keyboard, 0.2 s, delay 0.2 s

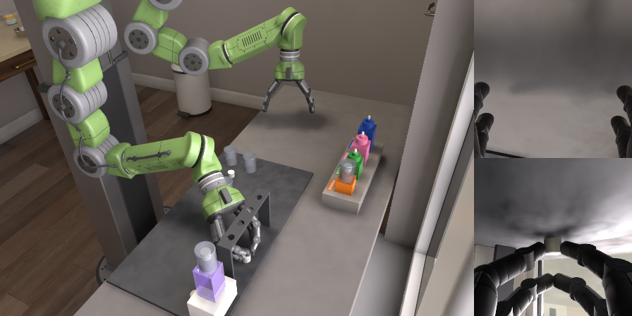R -23 666 565, 42 56 -71, 86 1 51, 12, tips 18 -14 146, 18 15 147, -18 6 144, -18 -6 144. L 124 635 1120, -3 99 -17, 99 0 -17, 126, tips 18 74 147, 18 -74 147, -18 -74 147, -18 74 147. Base. Camera 1453, -4 59 80, 100 6 0

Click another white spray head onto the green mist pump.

R> a7 r7 w12 x12
